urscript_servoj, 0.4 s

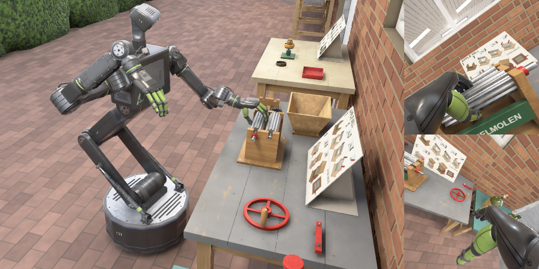R joints 119 79 -75 106 -89 98 -153, 404 -402 366, -1 0 -100, 100 0 -1, 96, tips 15 -12 123, 21 106 124, 4 106 125, -13 107 122, -28 104 102. L joints 40 16 -41 104 -16 -74 56, 625 109 149, 60 2 -80, -78 -19 -59, 50, tips 14 -10 125, 21 -75 125, 4 -75 126, -13 -75 122, -28 -74 109. Torso joints 312. Base. Camera 1154 -1330 925, -44 75 -49, 86 51 2
servoj([2.0732, 1.3854, -1.3044, 1.8539, -1.5620, 1.7021, -2.6777]) # right
rq_move(0) # right
set_thumb([0.015, -0.012, 0.123]) # right
set_index([0.021, 0.106, 0.124]) # right
set_middle([0.004, 0.106, 0.125]) # right
set_ring([-0.013, 0.107, 0.122]) # right
set_little([-0.028, 0.104, 0.102]) # right
servoj([0.7035, 0.2829, -0.7070, 1.8095, -0.2864, -1.2981, 0.9764]) # left
rq_move(121) # left
set_thumb([0.014, -0.010, 0.125]) # left
set_index([0.021, -0.075, 0.125]) # left
set_middle([0.004, -0.075, 0.126]) # left
set_ring([-0.013, -0.075, 0.122]) # left
set_little([-0.028, -0.074, 0.109]) # left
set_torso([0.312])
set_base([0.000, 0.000, 0.0000])

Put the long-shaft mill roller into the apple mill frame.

servoj([2.0717, 1.3832, -1.3055, 1.8518, -1.5632, 1.7007, -2.6778]) # right
servoj([0.6959, 0.2821, -0.7080, 1.7961, -0.2882, -1.2859, 0.9820]) # left
rq_move(161) # left
set_thumb([0.014, -0.039, 0.120]) # left
set_index([0.021, -0.062, 0.122]) # left
set_middle([0.004, -0.069, 0.124]) # left
set_ring([-0.013, -0.073, 0.122]) # left
set_little([-0.028, -0.073, 0.109]) # left
set_base([0.000, 0.000, -0.0003])
